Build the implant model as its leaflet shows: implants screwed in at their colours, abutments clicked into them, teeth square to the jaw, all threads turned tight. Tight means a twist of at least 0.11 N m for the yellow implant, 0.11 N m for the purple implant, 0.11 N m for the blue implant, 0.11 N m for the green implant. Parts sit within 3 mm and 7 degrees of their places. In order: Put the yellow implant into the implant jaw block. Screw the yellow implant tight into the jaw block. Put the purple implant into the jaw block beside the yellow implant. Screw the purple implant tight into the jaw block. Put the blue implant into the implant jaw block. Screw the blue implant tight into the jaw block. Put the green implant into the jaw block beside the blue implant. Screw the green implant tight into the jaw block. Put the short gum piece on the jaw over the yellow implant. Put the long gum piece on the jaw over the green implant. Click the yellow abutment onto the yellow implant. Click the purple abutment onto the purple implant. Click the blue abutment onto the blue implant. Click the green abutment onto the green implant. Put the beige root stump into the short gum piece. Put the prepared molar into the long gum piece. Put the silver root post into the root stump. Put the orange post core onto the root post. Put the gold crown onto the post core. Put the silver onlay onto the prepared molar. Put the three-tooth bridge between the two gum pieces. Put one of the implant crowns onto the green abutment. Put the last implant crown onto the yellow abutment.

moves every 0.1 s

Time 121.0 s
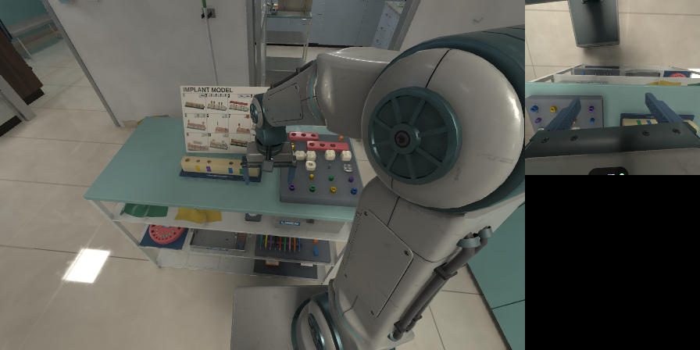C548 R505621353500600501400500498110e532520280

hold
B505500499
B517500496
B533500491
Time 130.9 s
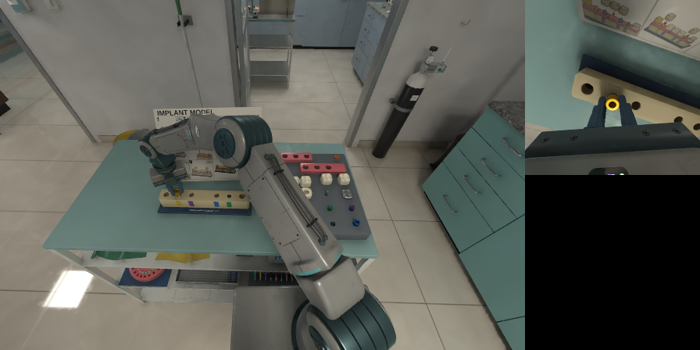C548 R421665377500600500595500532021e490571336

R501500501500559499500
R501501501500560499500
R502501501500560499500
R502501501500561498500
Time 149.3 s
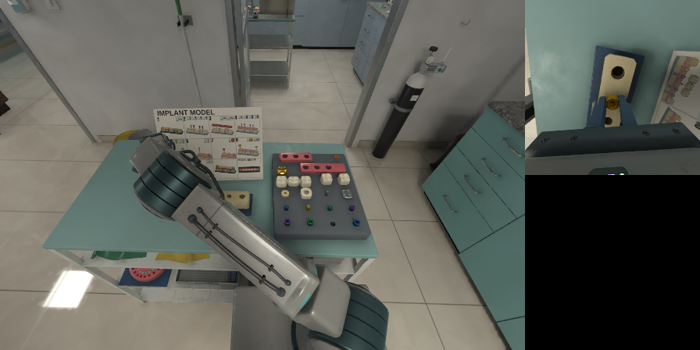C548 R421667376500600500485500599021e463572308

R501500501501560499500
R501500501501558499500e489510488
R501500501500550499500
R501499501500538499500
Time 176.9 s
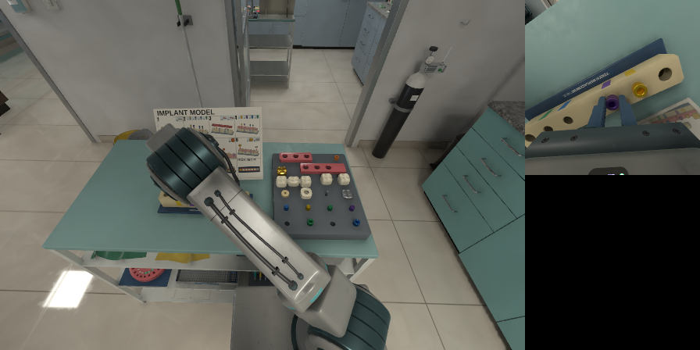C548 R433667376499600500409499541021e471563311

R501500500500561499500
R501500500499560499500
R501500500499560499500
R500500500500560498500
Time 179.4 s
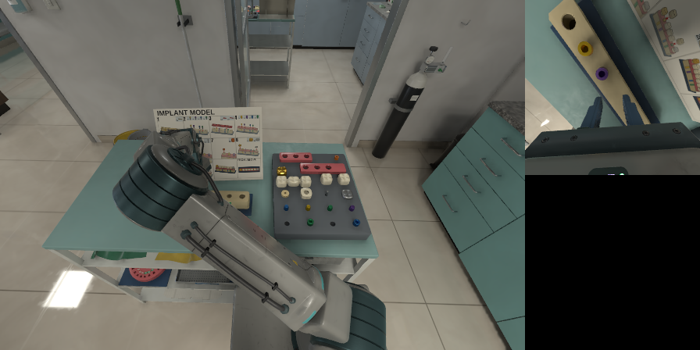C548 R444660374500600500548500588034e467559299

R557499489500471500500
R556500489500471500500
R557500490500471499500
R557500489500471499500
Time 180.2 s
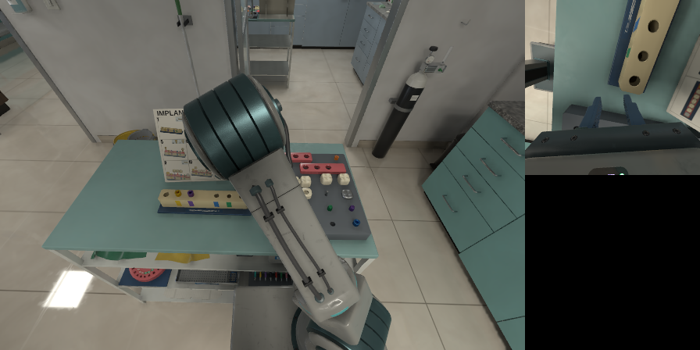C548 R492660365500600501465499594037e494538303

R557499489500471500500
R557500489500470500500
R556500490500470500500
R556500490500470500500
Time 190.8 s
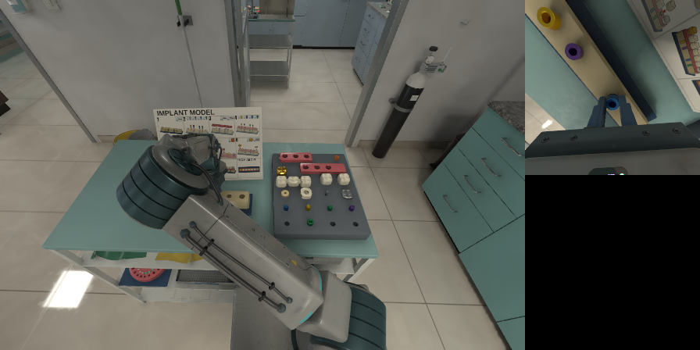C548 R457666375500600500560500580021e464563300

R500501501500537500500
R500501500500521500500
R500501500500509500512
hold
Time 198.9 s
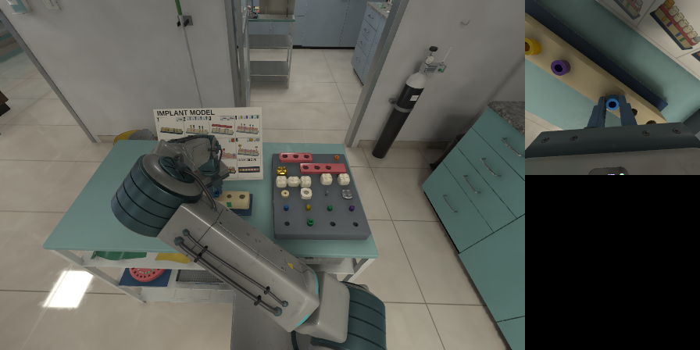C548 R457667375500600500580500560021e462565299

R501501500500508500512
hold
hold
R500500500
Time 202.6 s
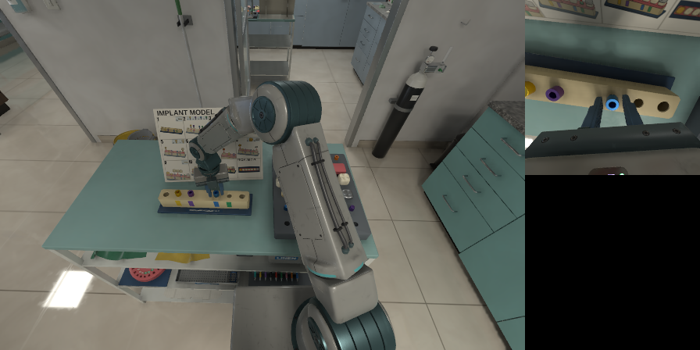C548 R457667376500600500595500531033e510552332

R501501500500462500500
R500500500500479500500
R500499500500492500500
hold
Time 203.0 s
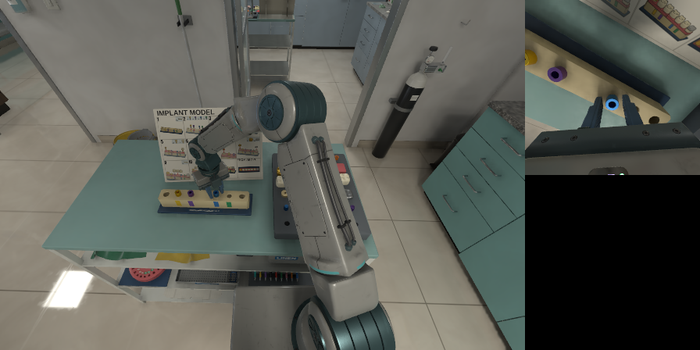C548 R457667376500600500584500555033e512554335

R500500500500500500467
hold
hold
R501500500
R501500500500502500500
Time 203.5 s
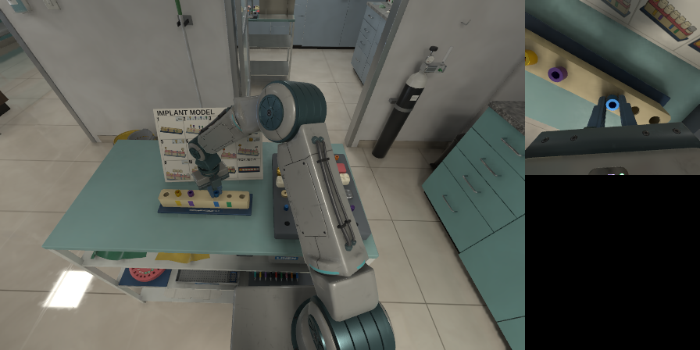C548 R457667376500600500584500555021e512554335

R501500500500513500500
R501500500500526500500
R501501500500542500500
R501501500500553500500
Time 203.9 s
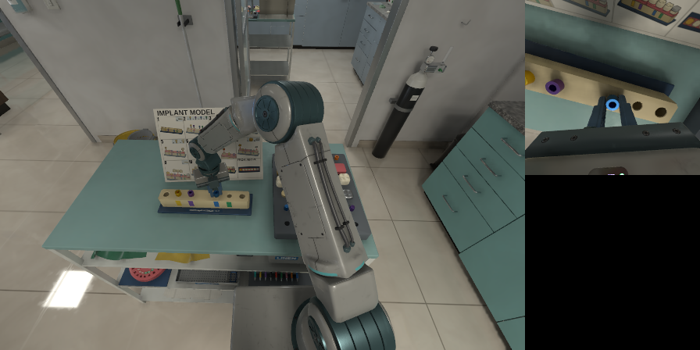C548 R457667376500600500594500534021e510553333

R501501499500559499500
R500501499500561499500
R500501499500561499500e480496486
R500501499500560499500
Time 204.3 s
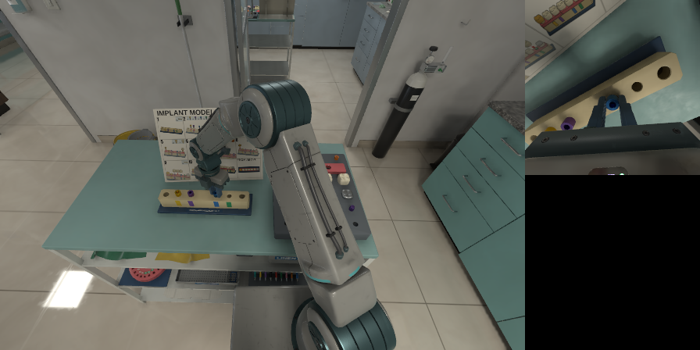C548 R457667376499600500584501446021e503551328

R500501500500560499500
R500501500499560499500
R500501500499561499500
R500501500499560499500e479501486
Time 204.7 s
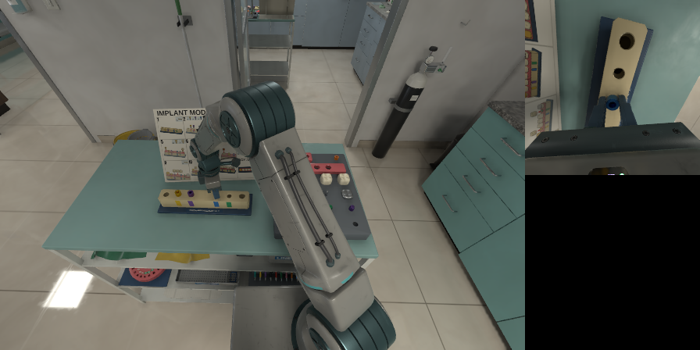C548 R457667376500600500517500401021e497550323

R500501500500560499500
R500501500500560499500
R500501501500561499500
R500501501500560499500
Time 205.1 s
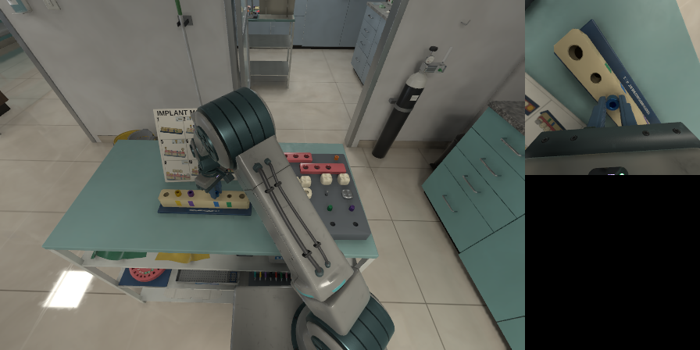C548 R457667375500600500439500421021e489550318

R500501501500560499500
R500500501500560499500
R500500501500561499500
R500500501500560499500
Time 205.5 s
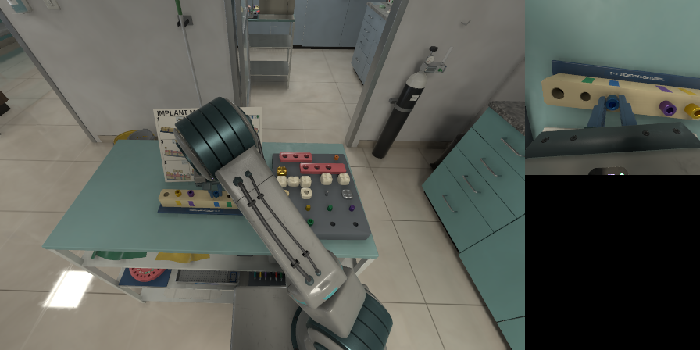C548 R457667375500600500402500482021e483552313

R500500501500560499500e480509487
R500500501500560499500
R501500501500561499500
R501500501500561499500
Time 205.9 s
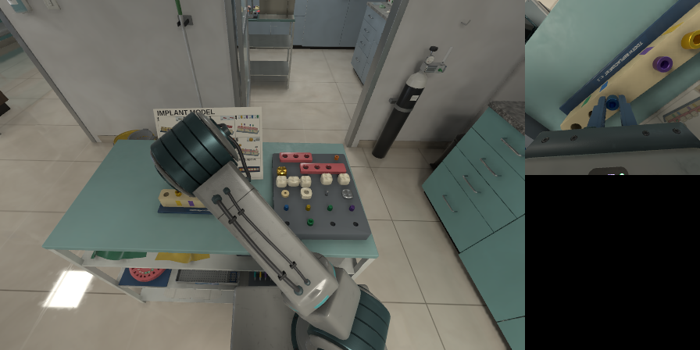C548 R457667375499600500420500561021e476555308

R501500501500560499500
R501500501500560499500
R501500501500560499500e480515487
R501500501500560498500
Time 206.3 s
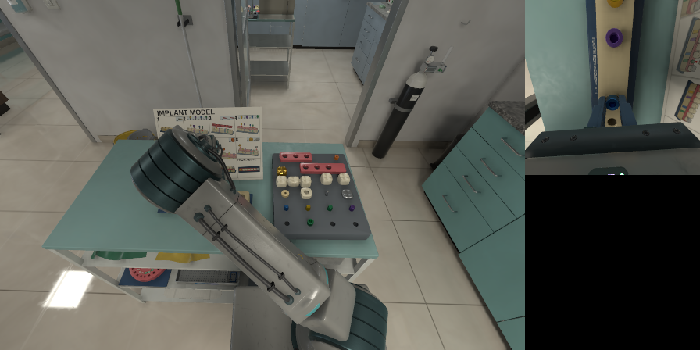C548 R456667375499600500502500600021e469559303

R501500500499560498500
R501500500500559499500
R501500500500550500500
R501500500500538500500
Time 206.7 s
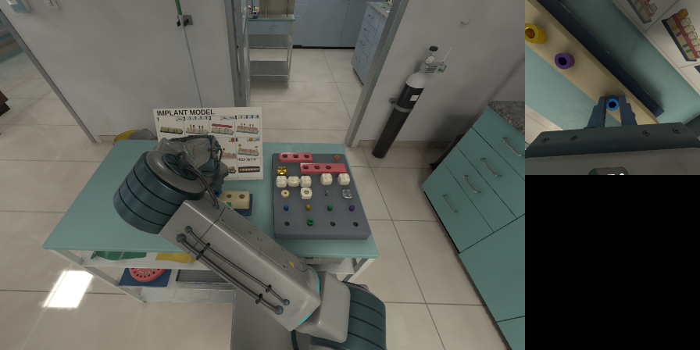C548 R456667375500600500566500575021e463565299

R501500500500522499500
hold
hold
hold
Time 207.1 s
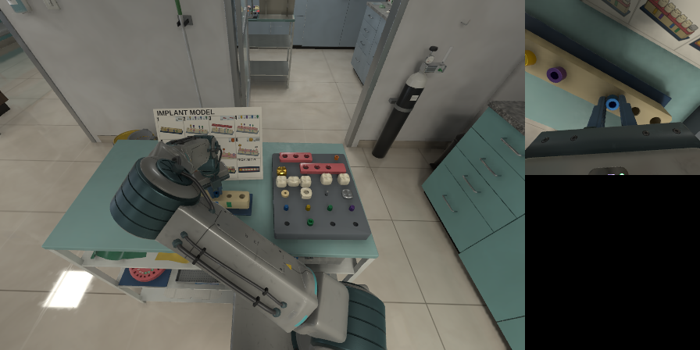C548 R457667375500600500583500555021e462566298

R501500500500501500513
hold
hold
hold
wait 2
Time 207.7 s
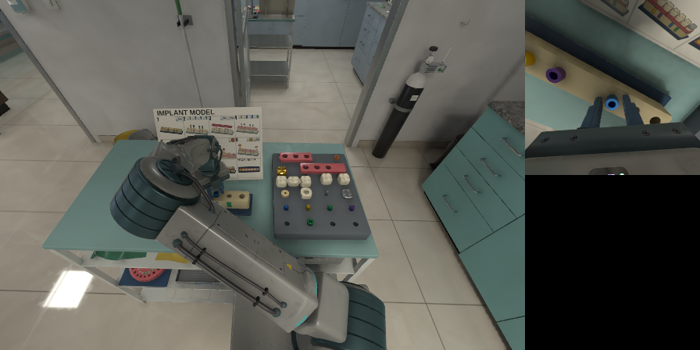C548 R457667375500600500584500554034e462566298

R502489499500494500500
R506480498500486500500
R520479494500470501500e516475496
R535487489500457500500
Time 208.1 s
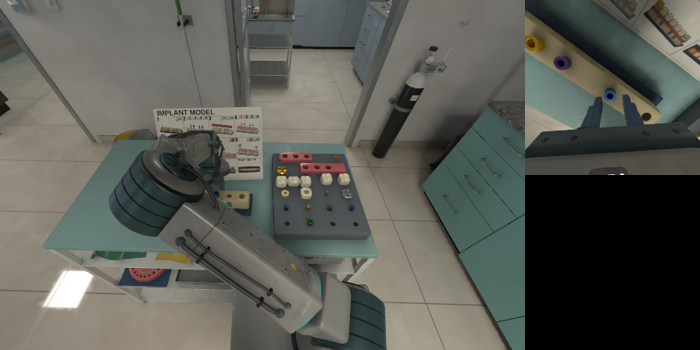C548 R460661375500600500572500570034e465560297

R547493485500450500500
R551496483499449500500
R554499483499449500500
R554500483500450500503
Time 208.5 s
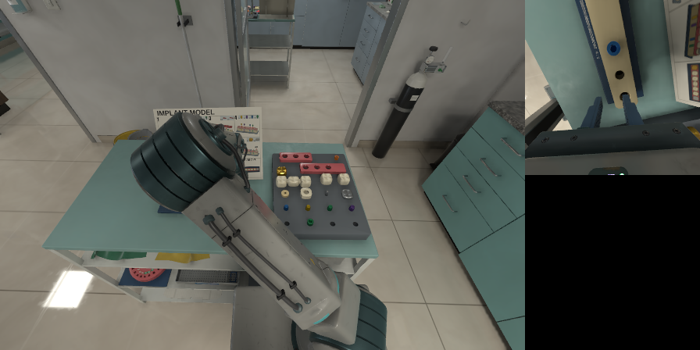C548 R477660369500600500519500598034e479547299

R554500482500450500500
R554499482500450500500
R554499483499450500500
R553499483499450500500
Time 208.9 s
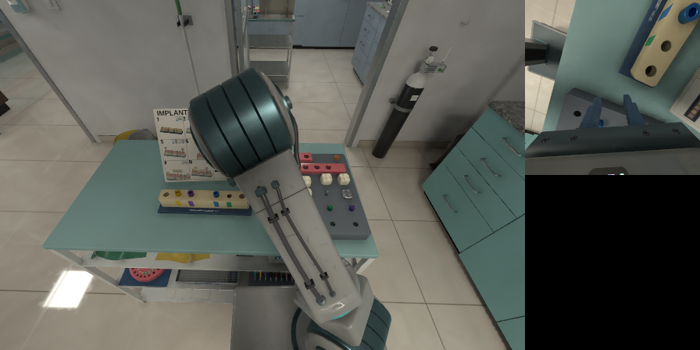C548 R498660362500600501452500588037e497536302

R553500483500450500500
R554500483500450500500e541486502
R554500483500450500500e539488501
R553500483500450500500
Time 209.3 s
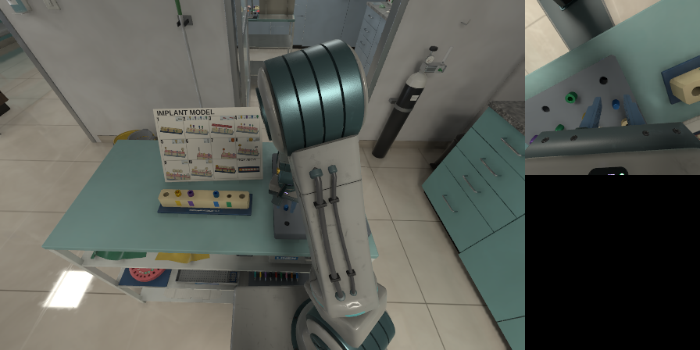C548 R522660355500600500404500529037e514530303

R549503484500449500500
R543507486500450500500
R531514490499458500500
R520517494499470500500
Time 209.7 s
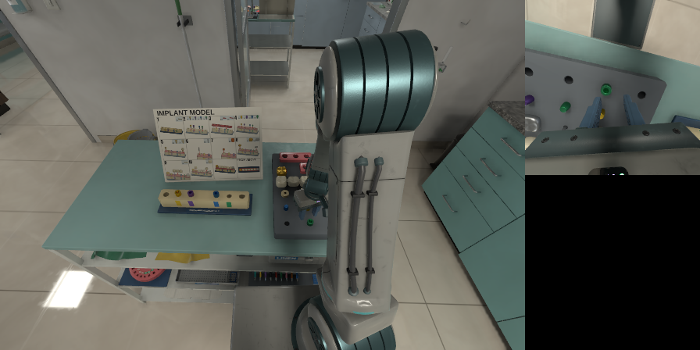C548 R540663349500600500406500465037e528528306

R509513497500484500500
hold
R500500500
R500500500500500500500
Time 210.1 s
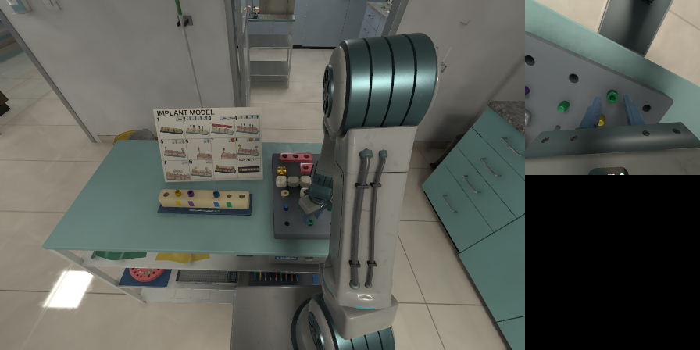C548 R542666349500600500412500452037e530530309

hold
hold
R500506500
R500512501
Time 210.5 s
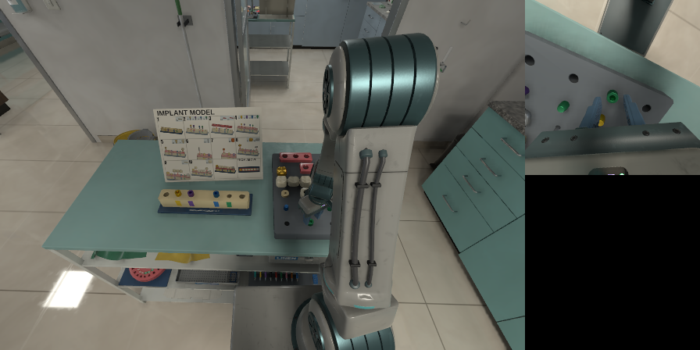C548 R542666348500600500412500452037e531530310

R500515501
R500513500
R500509499
hold
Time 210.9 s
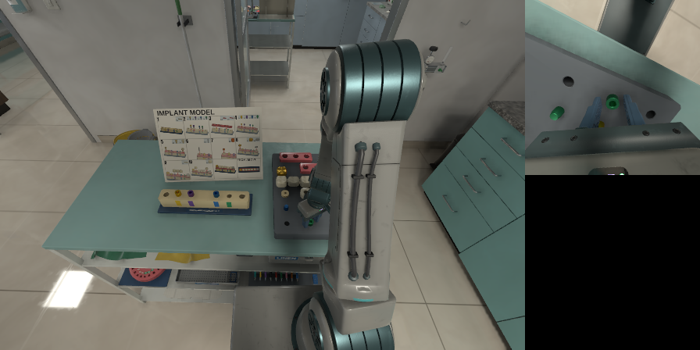C548 R542672349500600500412500452037e531533315

R500501501
R500500500
R500500500500500499463
hold
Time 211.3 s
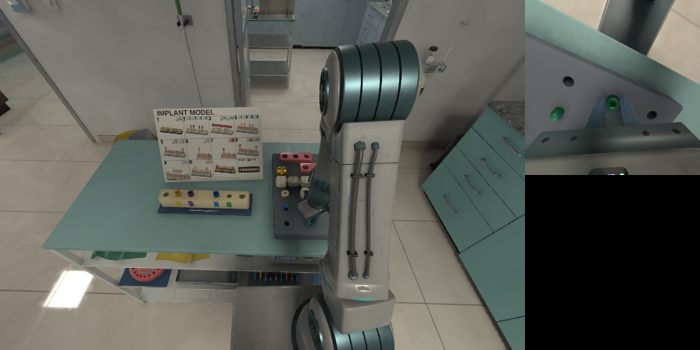C548 R542672349500600500412500452022e531533315

hold
hold
hold
hold
R500487500
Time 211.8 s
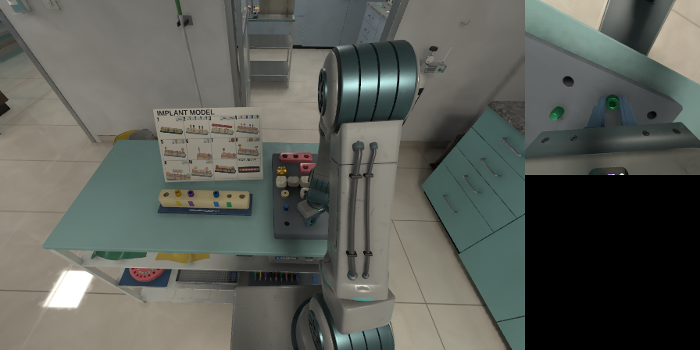C548 R542672349501600500412501452021e531533315

R500473500500499501500
R498461500500495501500
R495458502500488500500
R485461507500473500500
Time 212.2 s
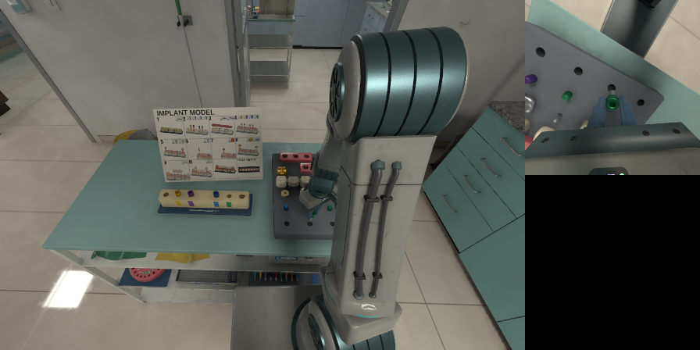C548 R541659349500600500416500445021e530527302

R473468511500459500500
R461481514499447500500
R452491517500442500500
R447498519500440500500e485505512
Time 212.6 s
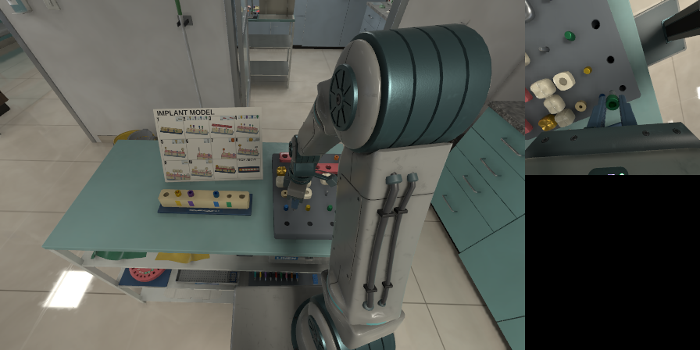C548 R525650355501600500478500402021e530525297

R446499520500440501500
R446500520500440501500
R446500520500440501500
R446500520500440501500
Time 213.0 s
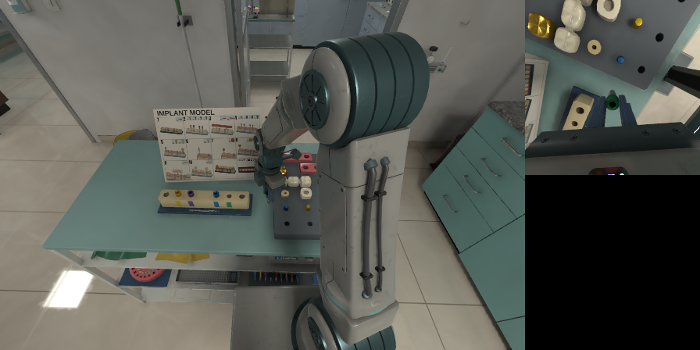C548 R506650362501600500549499413021e524528304

R446500520500440501500
R446500520500440501500
R446500520500440501500e487517525
R451501518500441502500e488518524
